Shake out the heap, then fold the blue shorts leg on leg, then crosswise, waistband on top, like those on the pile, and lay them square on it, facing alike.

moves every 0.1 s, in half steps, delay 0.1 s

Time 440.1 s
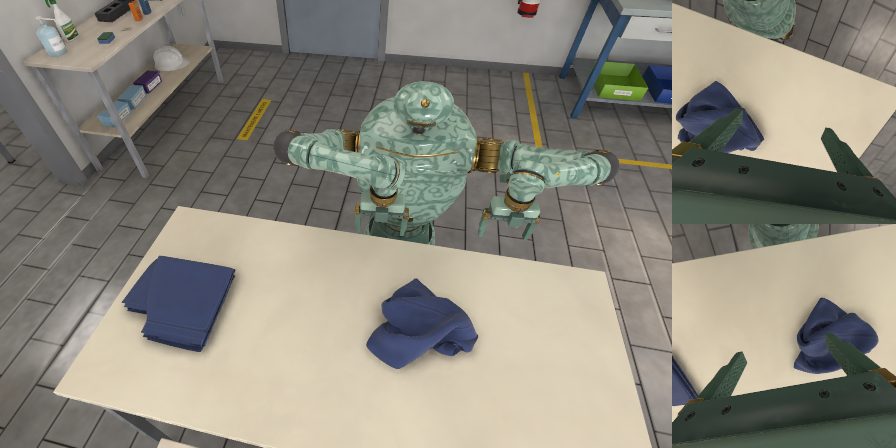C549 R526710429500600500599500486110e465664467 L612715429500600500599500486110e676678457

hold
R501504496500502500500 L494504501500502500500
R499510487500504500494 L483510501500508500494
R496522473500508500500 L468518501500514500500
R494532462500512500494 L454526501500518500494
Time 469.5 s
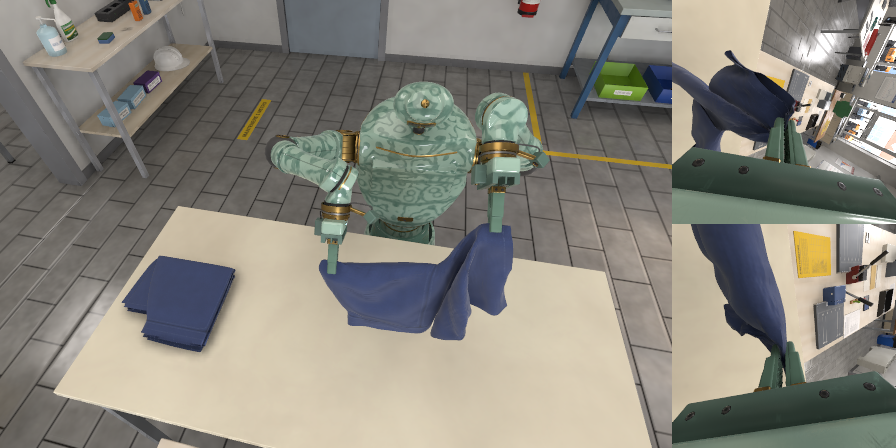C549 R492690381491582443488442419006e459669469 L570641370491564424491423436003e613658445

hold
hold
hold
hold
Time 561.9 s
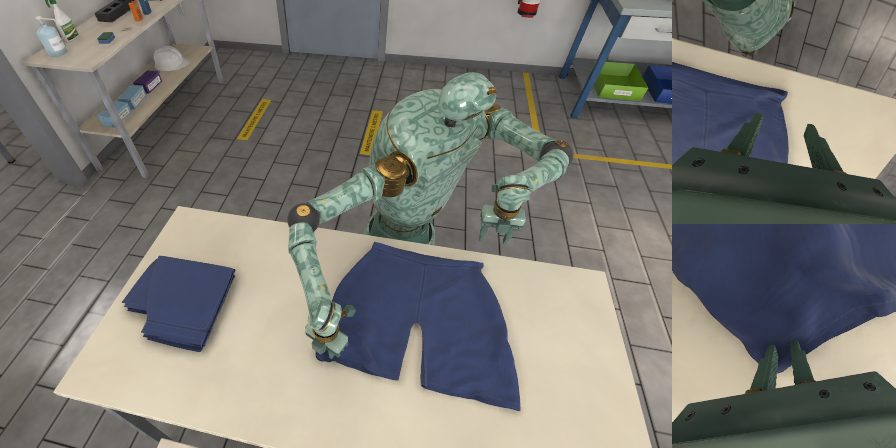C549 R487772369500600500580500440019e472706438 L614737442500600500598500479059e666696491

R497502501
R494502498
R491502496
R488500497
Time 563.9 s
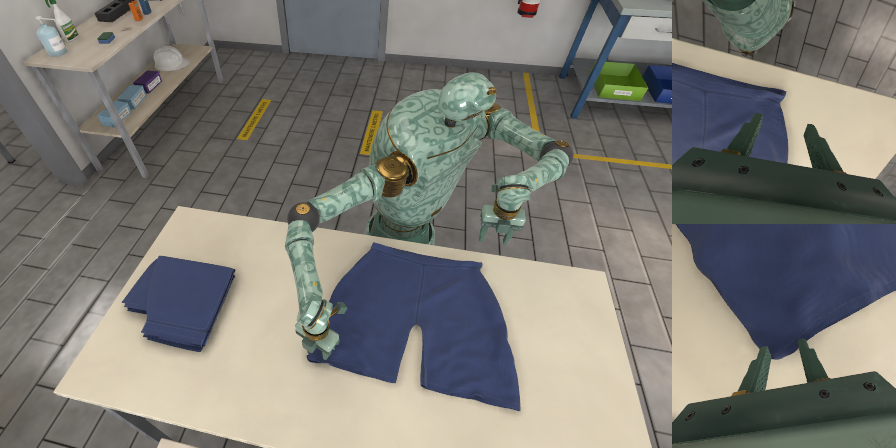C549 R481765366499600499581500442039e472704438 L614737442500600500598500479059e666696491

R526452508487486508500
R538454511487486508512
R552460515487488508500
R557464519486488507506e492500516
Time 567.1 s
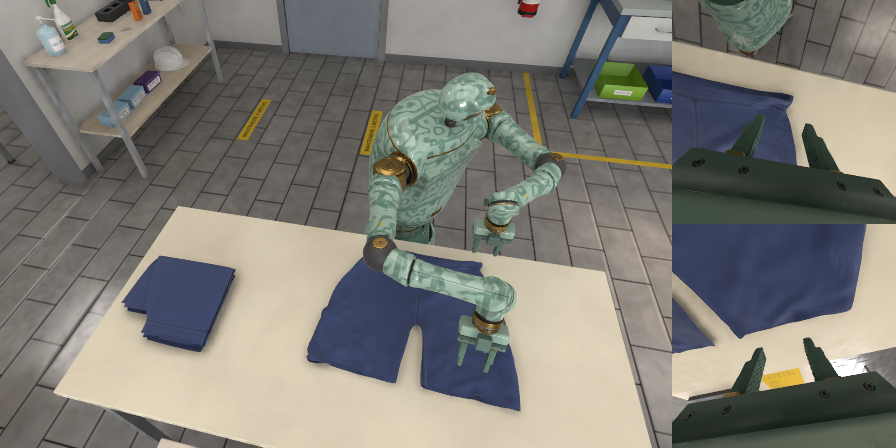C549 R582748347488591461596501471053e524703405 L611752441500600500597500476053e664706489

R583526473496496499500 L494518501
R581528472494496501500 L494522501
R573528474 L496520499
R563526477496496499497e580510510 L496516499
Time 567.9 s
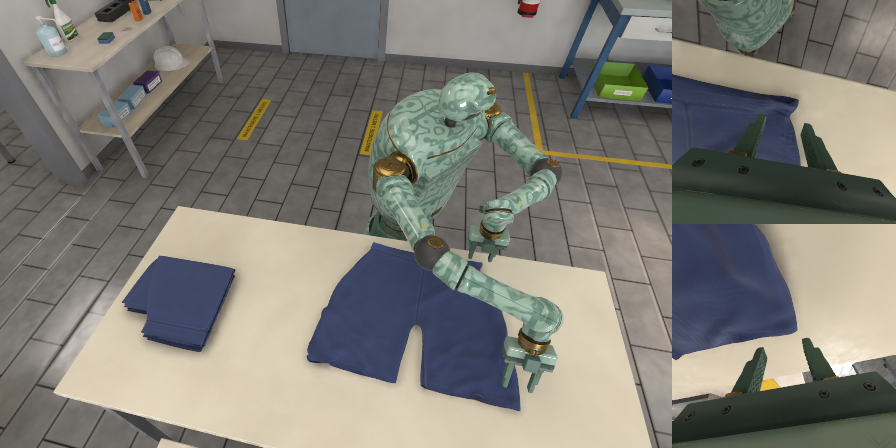C549 R608758337488589457597501475050e558705406 L609759441500600500597500476050e663712489

hold
hold
hold
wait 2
R500504500 L500506500
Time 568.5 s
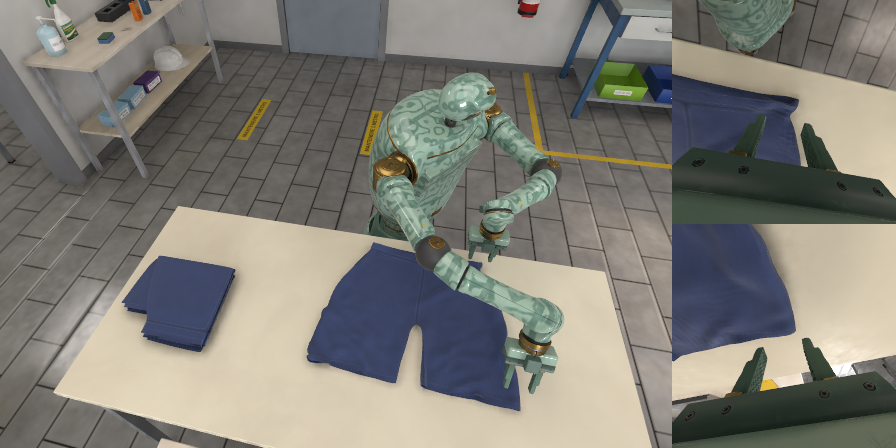C549 R609758337489589457597500475050e559706407 L609759441500600500597500476050e663712489

R501514498 L502516501498502499500
R504524498 L502526501e501528503
R505530496501500498500 L503532499
R502536497503500499500 L501536498
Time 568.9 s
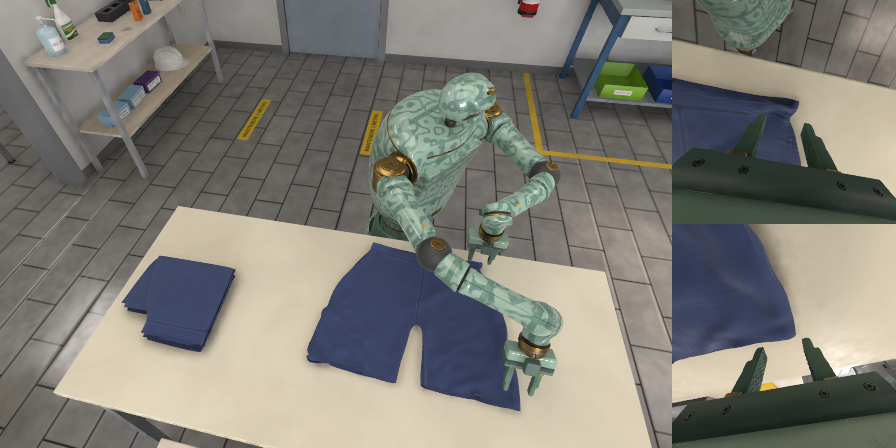C549 R609762336489589457597500475050e560708407 L610763441500600500597500475050e663715489

R502534497503500499500 L501536498
R504526498 L502528501
R502518497 L502520501
R500508500
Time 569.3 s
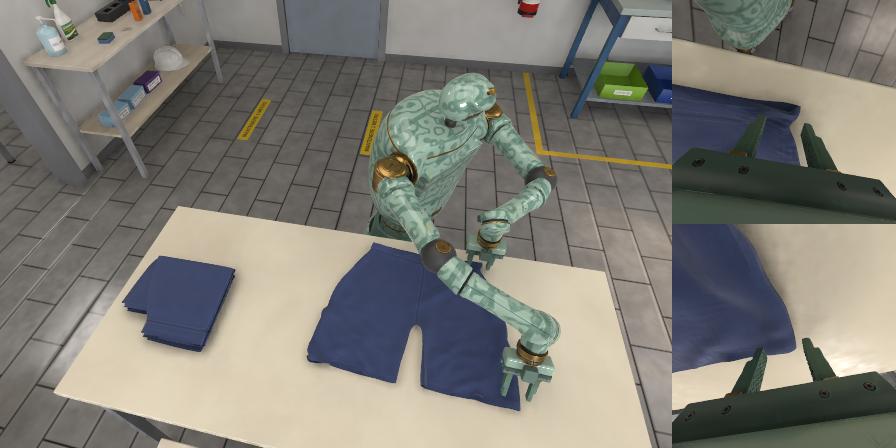C549 R610769335489590458597500475050e564712408 L610770441500600500597500475050e663720490

L499502502
hold
hold
hold
R498500499 L500502500
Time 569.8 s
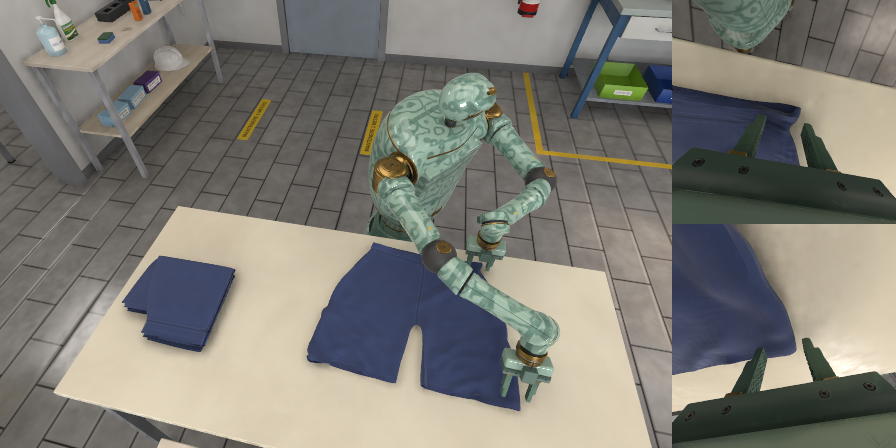C549 R610770335489590458597500475050e564712409 L610770441500600499597500475050e663721490

R498502499
R500504500 L499504502
R500504500 L499504502
R498502499 L499504502
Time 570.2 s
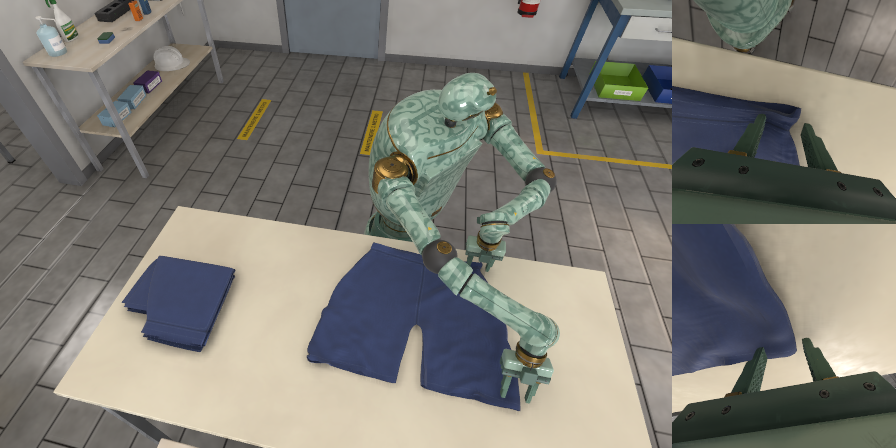C549 R610770335489590458597500475050e565713409 L610771441500600500597500475050e663722490

R498502499501500498500 L500504500
R498502499 L500504500
R498504499
R501504498 L499502502
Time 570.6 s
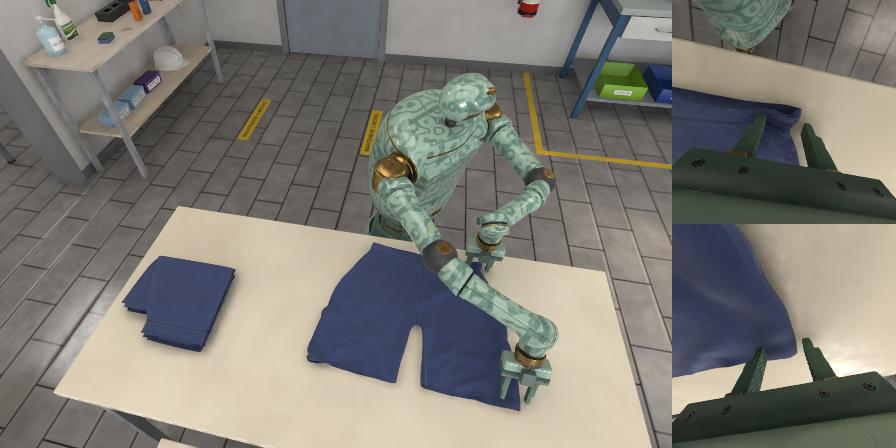C549 R609771335490590459597500475050e565713409 L610772440500600500597500475050e663722490

R501502498 L499504502
R498502499
R498504499
hold
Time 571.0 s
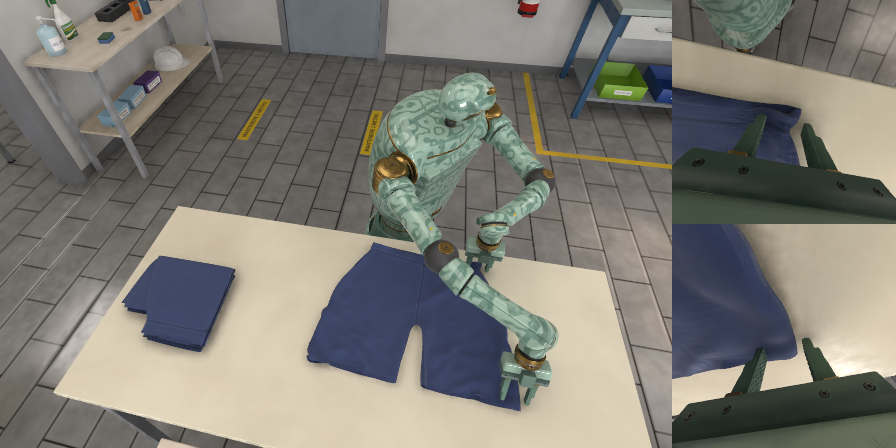C549 R609772334490590459597500475050e566714409 L610772440500600500597500475050e663722490

hold
hold
R500500500500500500491 L502502501499500497492
hold
hold
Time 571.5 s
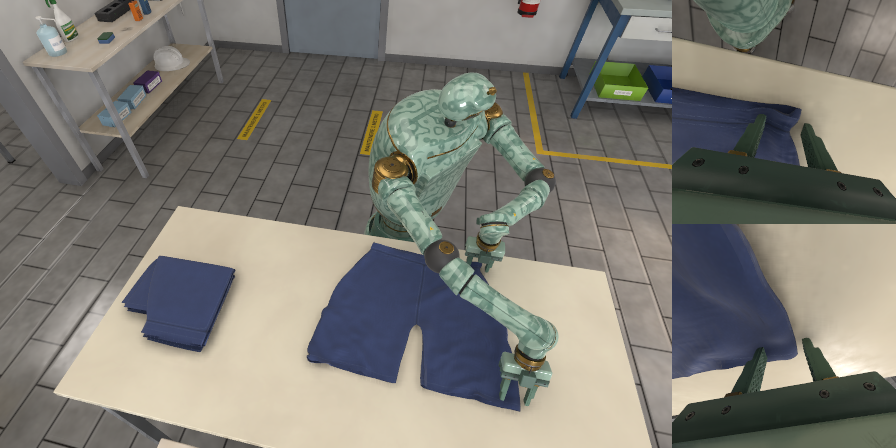C549 R609772334489590459597500475042e567714410 L610772441500600499597500475043e663722490

R500502500 L500502500500500500500
R500502500500500500490 L500504500500500500491
R500504500500500500490
L502502501
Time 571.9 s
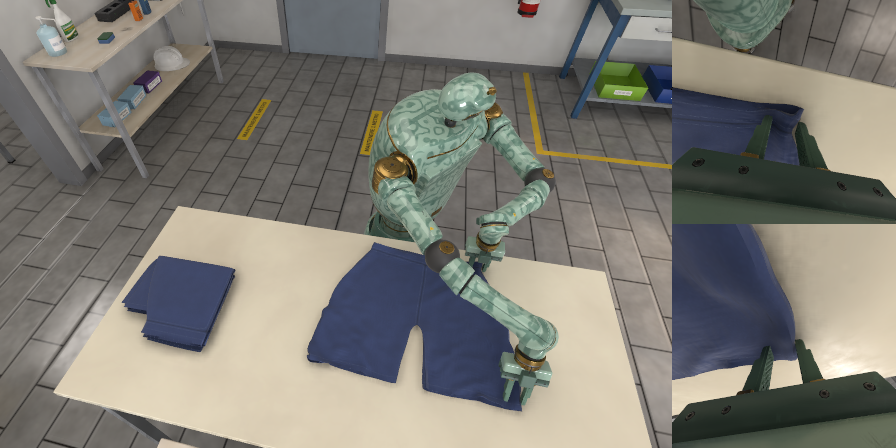C549 R609772334489590459597500475032e567714410 L610772440500600500597500475033e662723490

hold
R500504500500500500490 L502504501500500500490
R500504500500500500490 L502504501500500500490
hold
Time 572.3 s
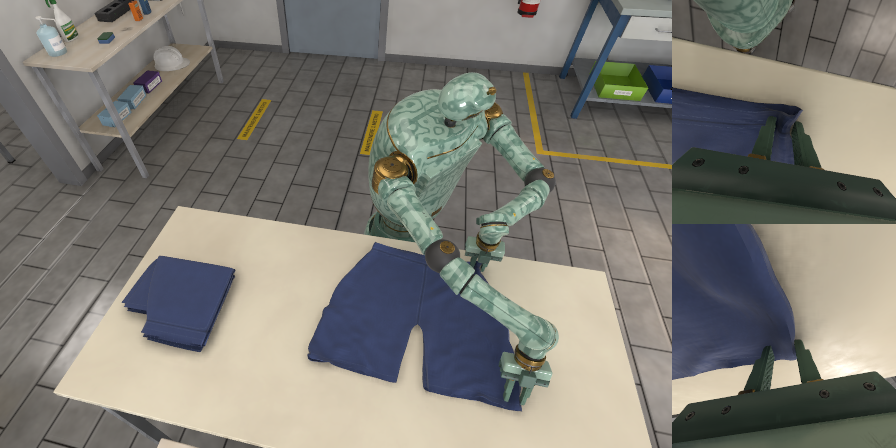C549 R609772334489590458597500475022e567714410 L610772441499600499597501475024e663723490

R500504500501500498503
R500504500501500498492 L500504500499500497490
R498504499500500500490 L500504500499500497490
hold
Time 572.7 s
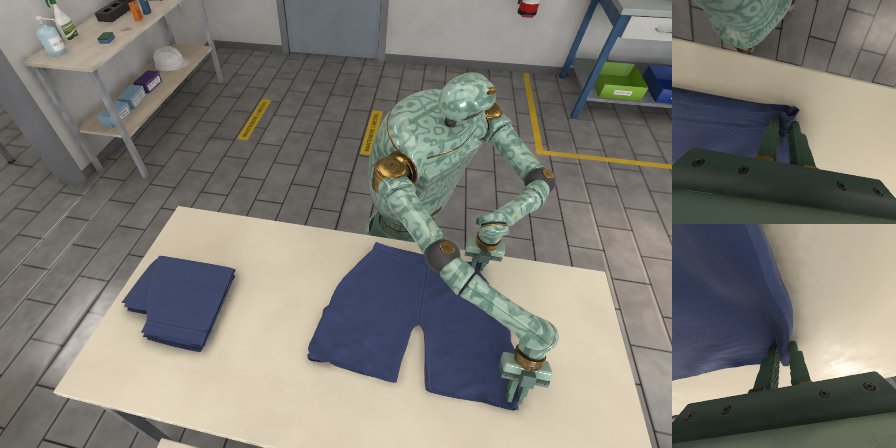C549 R609772334489590459597500475014e567714410 L610772441500600499597500475014e663723490

L503504499500500500503
R498506499500500500493 L503504499500500500493
L502504501500500500491
R500504500
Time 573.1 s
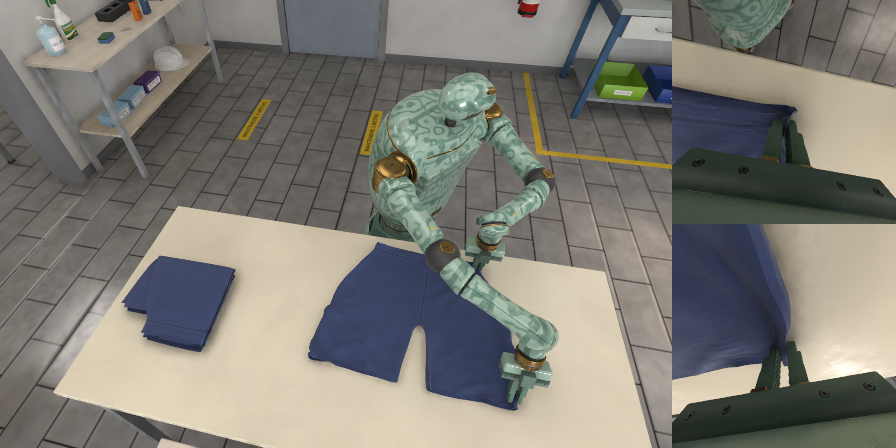C549 R609772334489590458597500475011e567714410 L610772441500600499597500475007e663723490

hold
R500506500501500498494 L500504500501500498495
hold
R498504499500500500495
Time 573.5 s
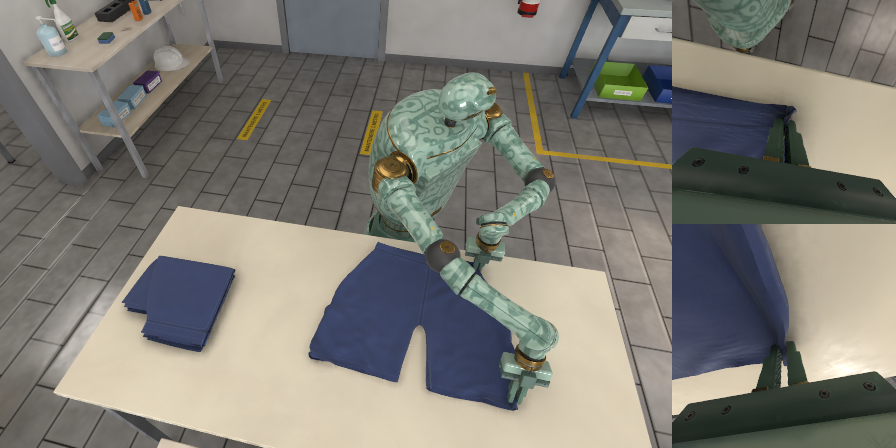C549 R609772334489590459597500475010e567714410 L610772441500600499597500475005e663723490

R498504499500500500495
R498504499500500500495
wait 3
R494496501 L497500501502500501500
R491486503 L494494501501500503500
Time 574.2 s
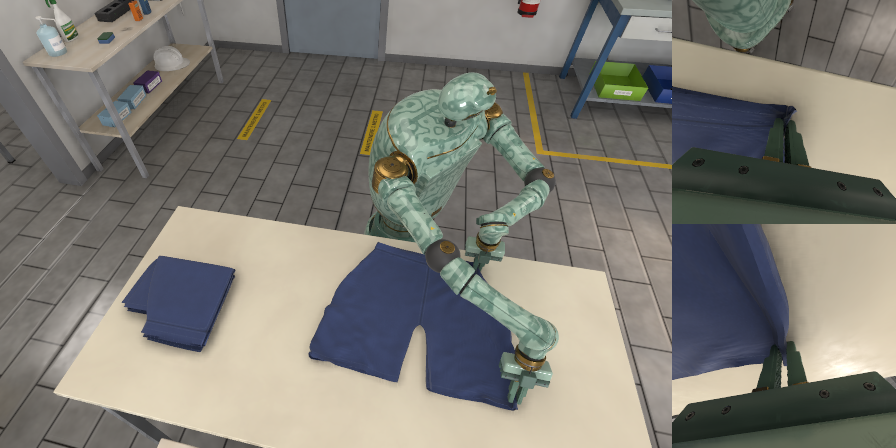C549 R609772334489590459597500475009e567714410 L610772441500600499597500475005e662722490

R483472503 L491484503499500504500
R478458507 L487474506501500506500
R473452511 L483468508503502507500
R469450511500502500500 L479468506503502507500
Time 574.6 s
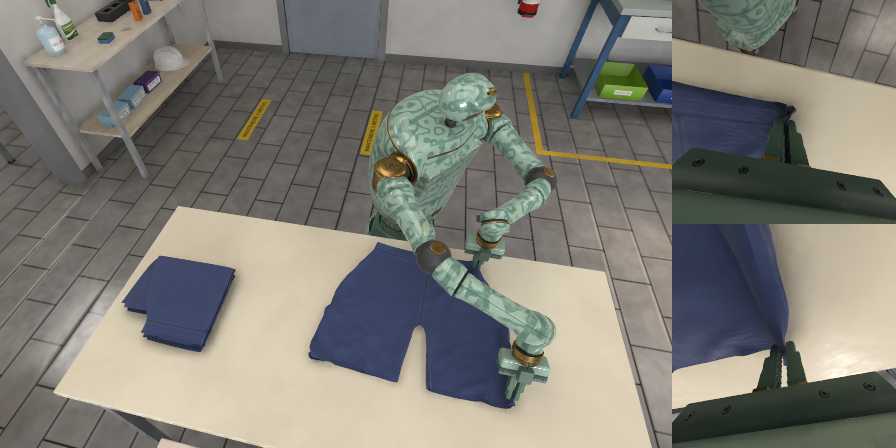C549 R606766335489590458597500475009e560711407 L608768441497600500597503475005e663721490

R465450510 L478468507504500508500
R462450511 L478470507503500509500
R458452513497500501500 L476472508502500508500
R455454513 L476474508502500508500
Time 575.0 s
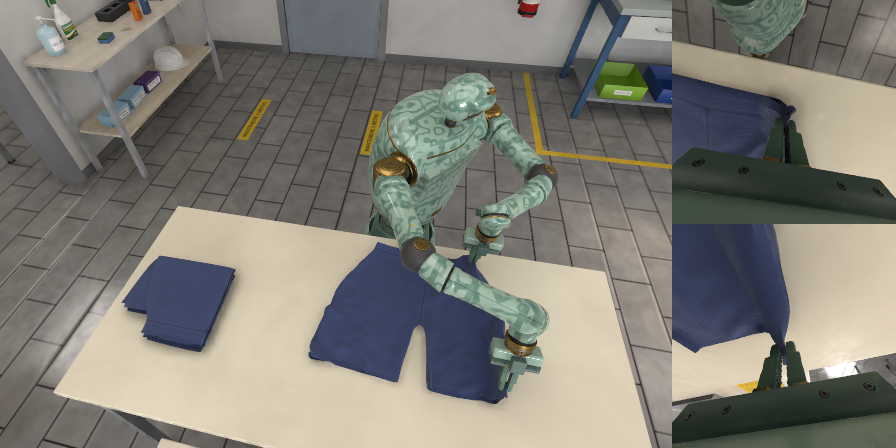C549 R598756337489590458597500475009e549704404 L604762442491600503596509474005e662717489

R452456514 L474474507502500508500
R453458512499500502500 L474476507502500508500
R453456512497500501500 L473476508503500509500
R454456515497500501500 L475476509503500509500
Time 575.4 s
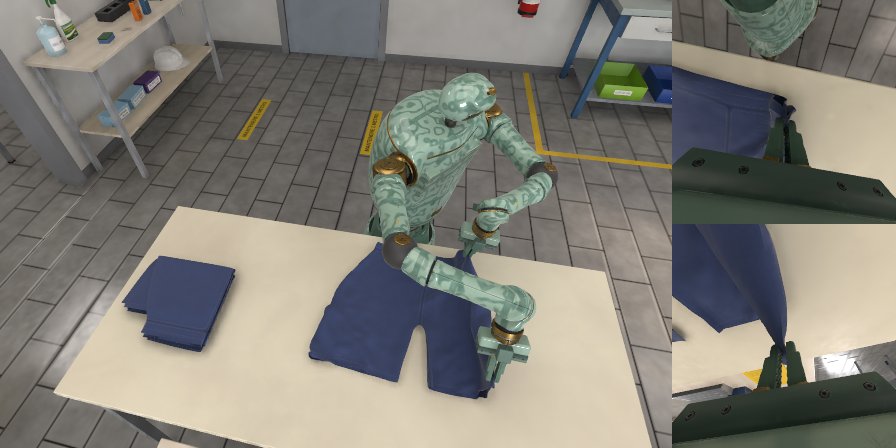C549 R589747339489589456597500475009e536699404 L598757444485599504595515474005e661715488

R454458515497500501500 L473476508502500508500
R452458514 L473476508502500508500
R452456514499502502500 L473476508503500507500
R453456512496502502500 L473474508503500507500
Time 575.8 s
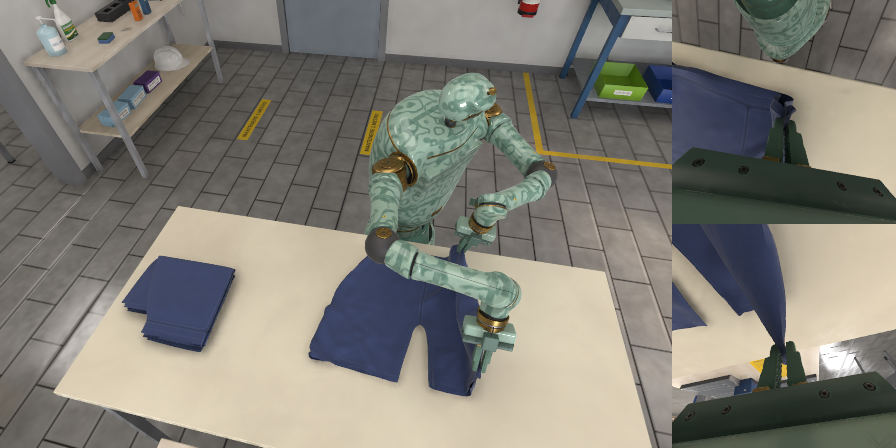C549 R579738342489588455597499475009e525695405 L593752445479598506594521475005e659713487

R455458513496500502500 L473474508501500506500e488496497
R455458513 L473476508500500507500
R452458514497500501500 L472478510501500506500
R452458514496500502500 L472478510501500506500
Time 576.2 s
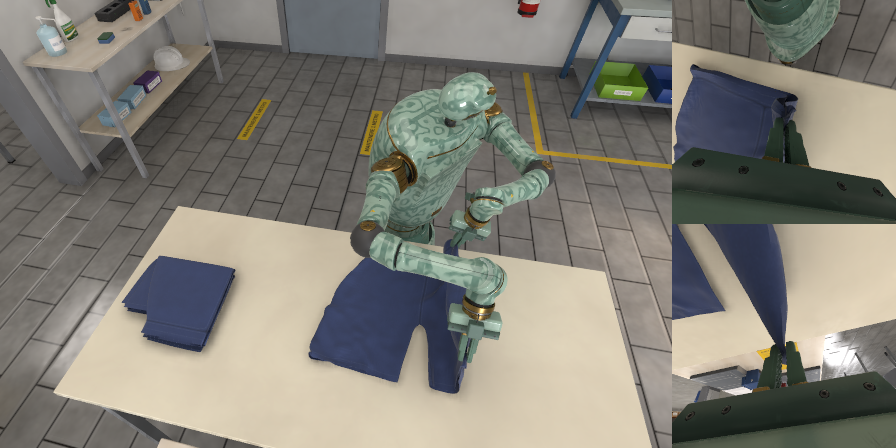C549 R569729345488587453597500475009e516692408 L587747447475597506593526475005e656711486

R452458514 L470476509503500507500
R454458515497502501500 L470476509502500508500
R452460514497502501500 L470476509502500508500
R452460514496500502500 L472478510501500506500
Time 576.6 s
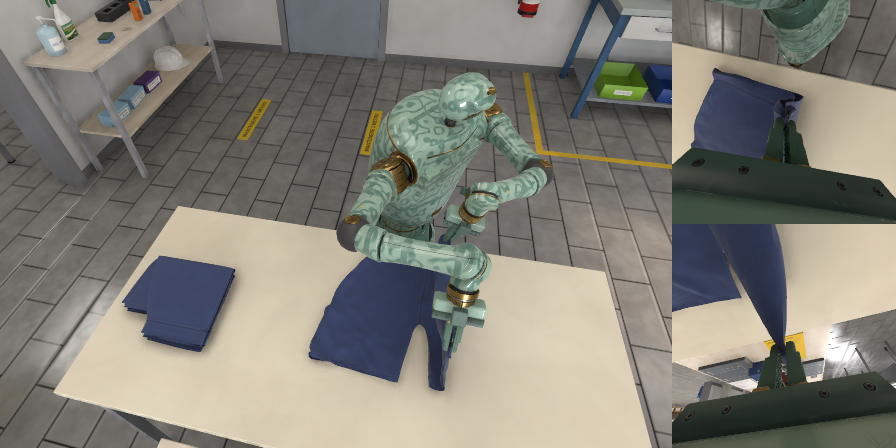C549 R559720348487586451597499474009e507690411 L581742448471595508592530475005e654709485

R458464513 L475480509501500506500
R463468512 L476482508501500506500
R473476508499500502500 L482486505
R481482507 L488490504501500503500
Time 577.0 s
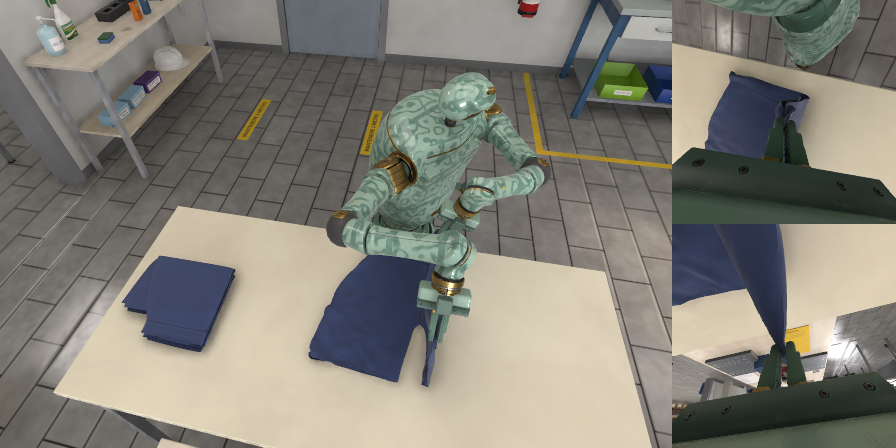C549 R550713350487585449597500474009e501689415 L576738450468594509591534476005e651707484

R489490505 L493496503
L498498503
hold
hold
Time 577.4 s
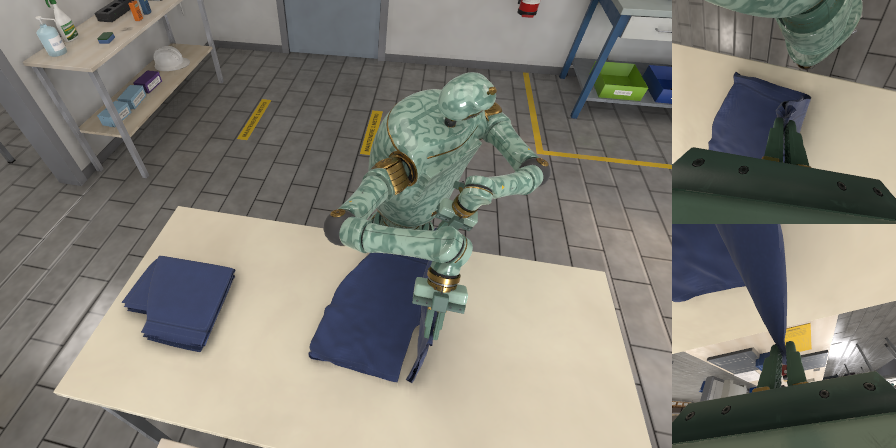C549 R549712351486585449597500475009e499689416 L575737450467594509591534476005e650706484

hold
hold
hold
hold
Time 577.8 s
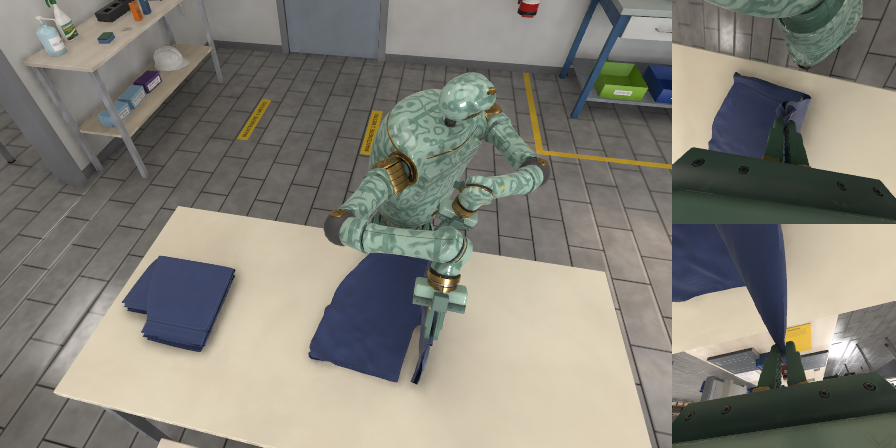C549 R549712351486585449597500475009e499689416 L575737450467594509591534476005e650706484

hold
hold
hold
hold
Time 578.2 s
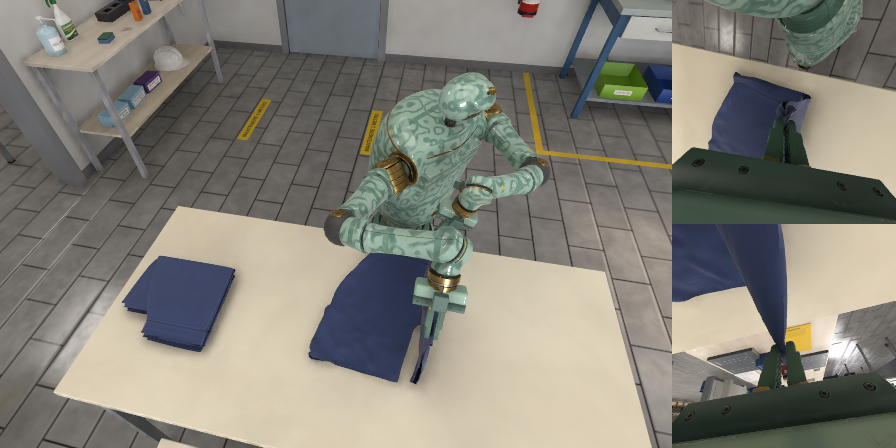C549 R549712351486585449597500475009e499689416 L575737450467594509591534476005e650706484

hold
hold
hold
hold
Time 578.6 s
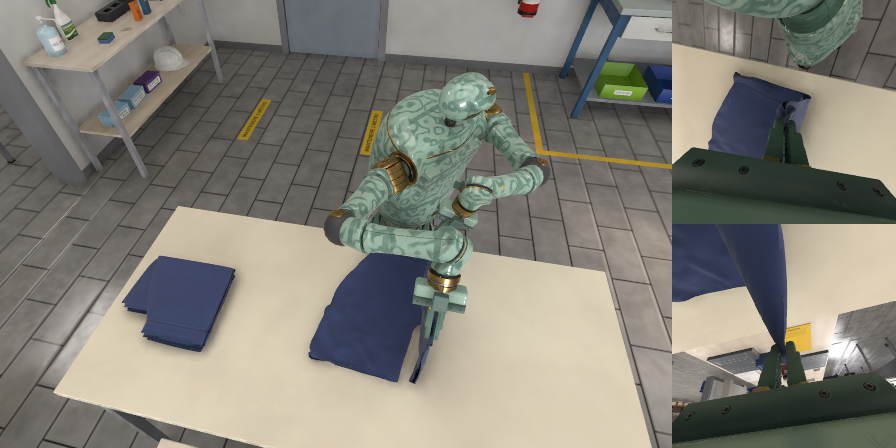C549 R549712351486585449597500475009e499689416 L575737450467594509591534476005e650706484

hold
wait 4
R500498500
L502498501
R503498499 L503498499 B499499500
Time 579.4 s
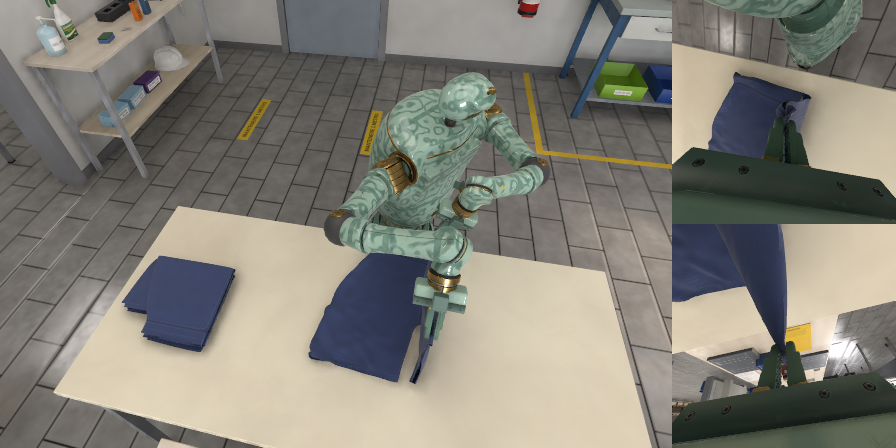C549 R549712350486585449597500475009e499689416 L575737450467594509591534476005e650706484

R506498502498500499500 L506500499 B498498500
R507498500 L507500500 B497497500
R508498498 L509498501 B496497500
R511498498 L510498499 B495497500
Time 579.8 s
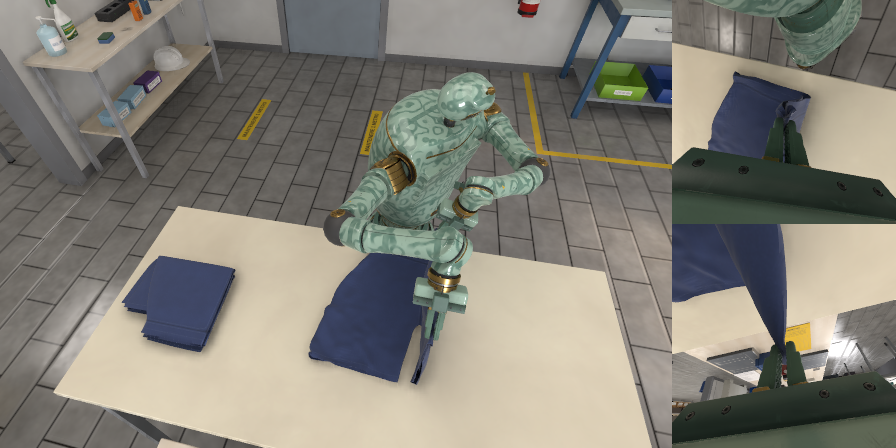C549 R549712350487585449597500474009e499689415 L575737450467594509591534476005e650706484

R513498499 L513498499 B495496500
R514498500 L516498498 B494495500
R516500498 L516498498 B493495500
R518498498 L516498498 B493495500
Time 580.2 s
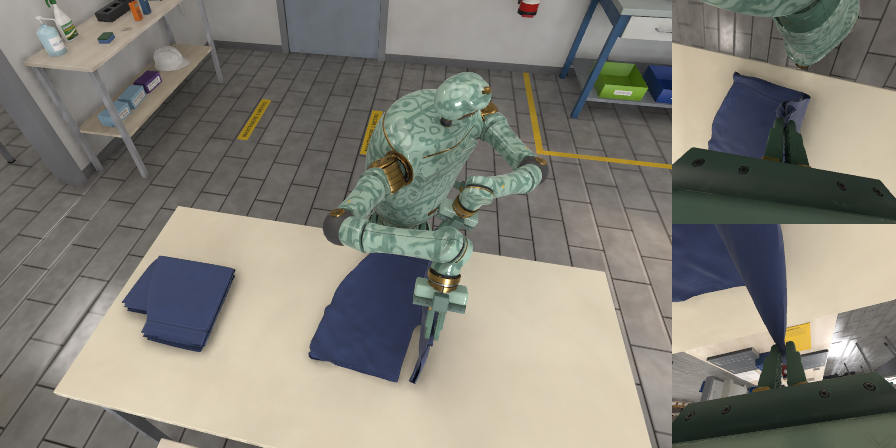C549 R549712350487585449597500474009e498688415 L575737450467594509591534476005e649706485

R520496499 L520498499 B492494500
R521498497 L522500496 B492493500
R522500496 L522500496 B491492500
R524498497 L524498497 B490492500
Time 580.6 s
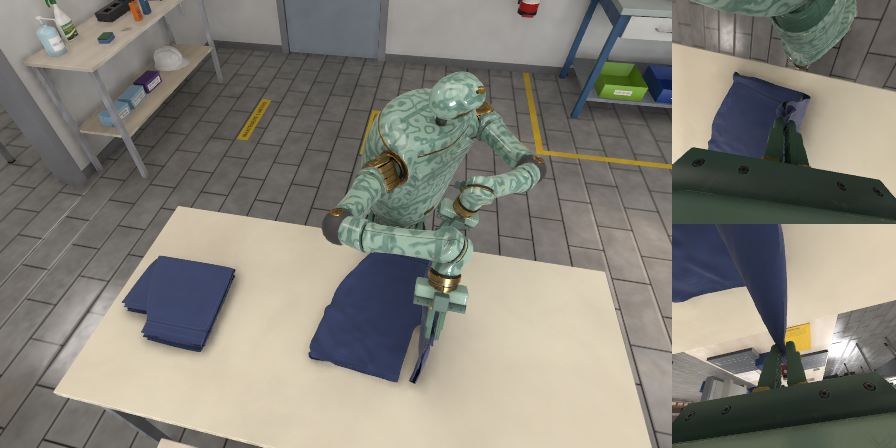C549 R549712350487585449597500474009e498687415 L575737450467594509591534476005e648707487

R525498495 L527498496e514508504 B490492500
R527496496e523488494 L526498498 B490492500
R528498494e526486493 L528500494 B489491500
R529498495 L529498495 B488490500
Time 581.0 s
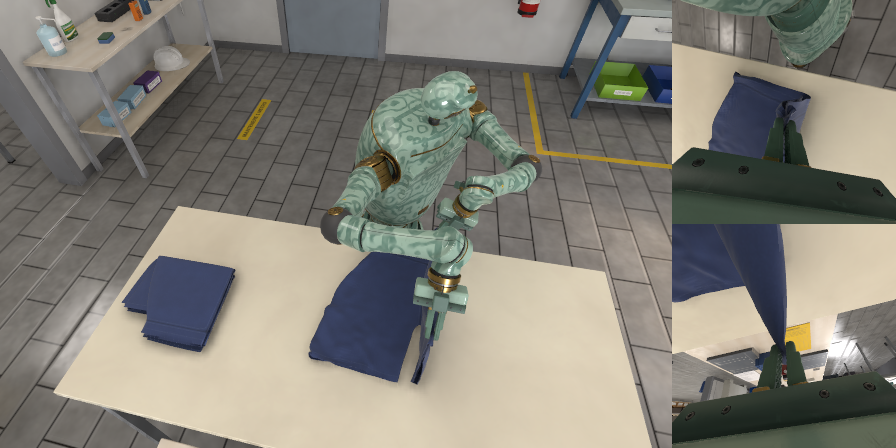C549 R549712350487585449597500474009e497685414 L575737450467594509591534476005e646708489

R528498497 L528498497 B488490500
R529498495 L529498495 B487490500
R532498495 L533500493 B487490499
R532498495 L533498493 B487490500
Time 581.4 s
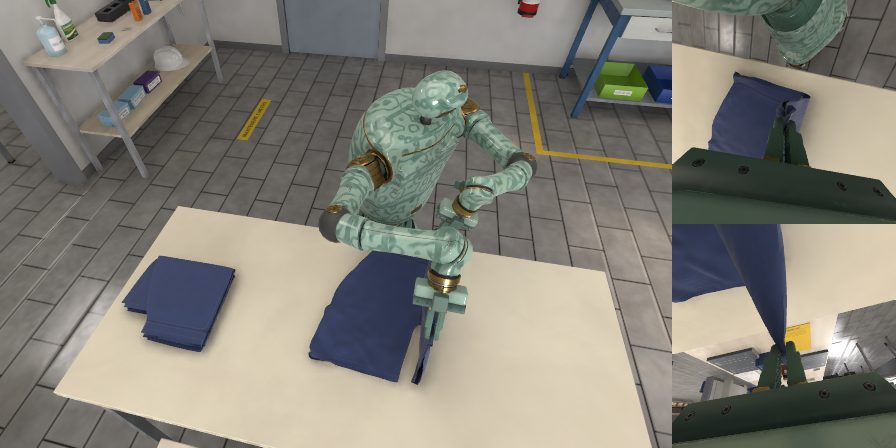C549 R549712350487585449597500474009e496683414 L575737450467594509591534476005e643708492

R533498493 L532498495 B487490500
R533498493 L532498495 B486489500
R535498494 L535498494 B486489500
R532498495 L533498493 B486489500
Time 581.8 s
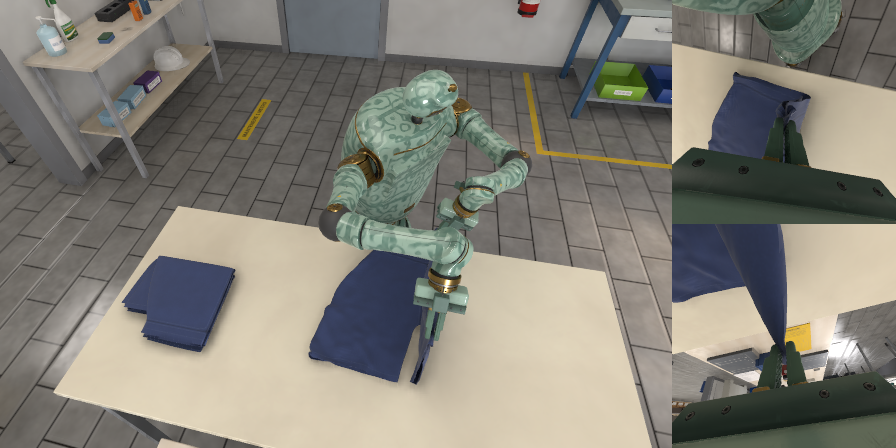C549 R549712350486585449597500474009e496682414 L575737450467594509591534476005e640708495

R535498494 L535498494 B486489500
R535498494 L535498494 B486489500
R533498493 L532498495 B487489500
R533498493 L533498493 B487489499
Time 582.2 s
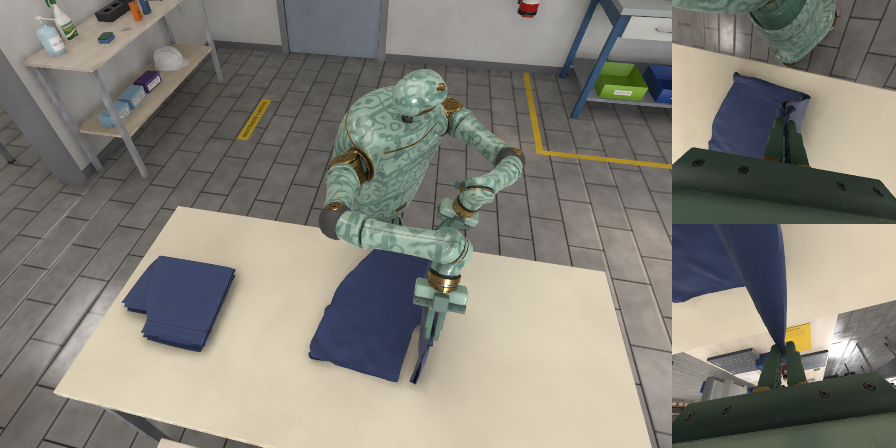C549 R549712350486585449597500474009e496681415 L575737450467594508591534476005e636708499

R533498493 L533500493 B486489500
R533498493 L533500493 B486489500
R532496495 L534498496e510506507 B487489500
R532498495 L534498496 B487490500
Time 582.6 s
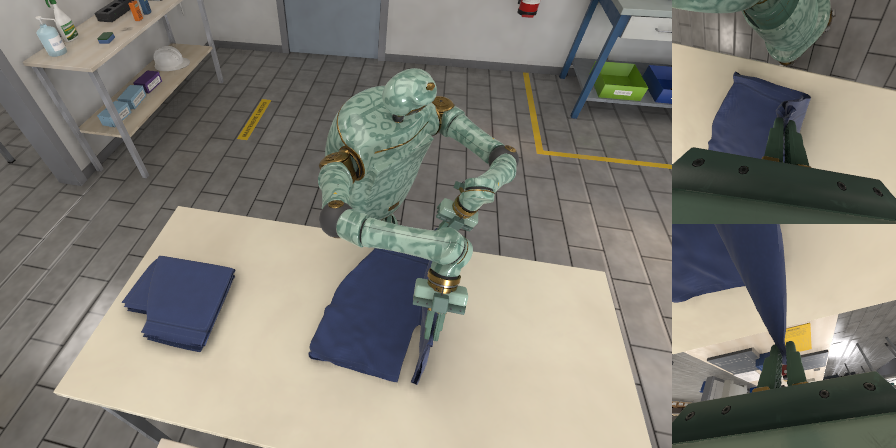C549 R549712350486585449597500474009e497681416 L575737449467594508591534476005e631708502

R533500493 L530500494 B487490500
R532496495 L529498495 B487490500
R529496495 L529498495 B488490500
R528498494 L529498495 B488491500
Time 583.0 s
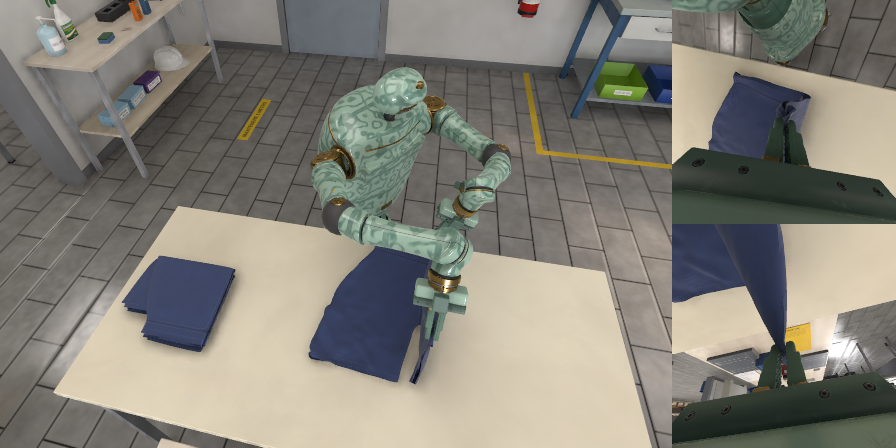C549 R549712350486585449597500474009e498681418 L575737450467594508591534475005e626708505

R528498494 L528498494 B489491500
R527498496 L527498496 B489491500
R526498498 L524498497 B490492500
R524498497 L524498497 B490492499
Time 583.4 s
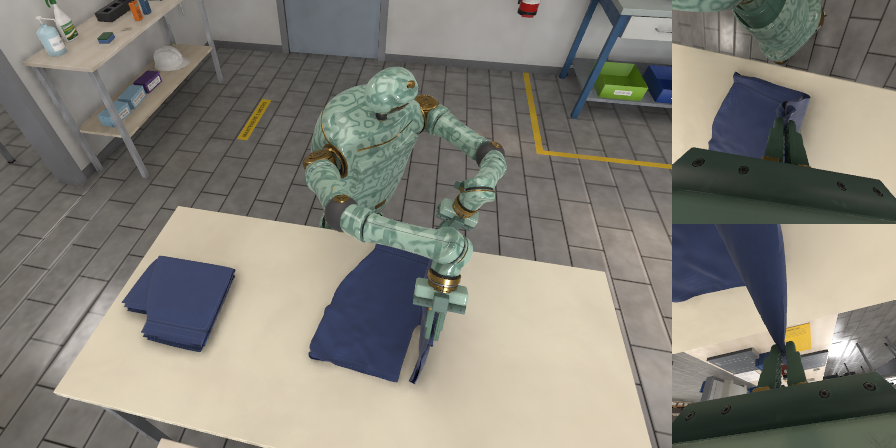C549 R549712350486585449597500474009e500681421 L575737449467594508591534476005e622708507

R524498497 L524498497 B491493499
R519500496 L521498497 B492493500
R518498498 L518498498 B492494500
R518496498 L518500498502500501500 B492494500
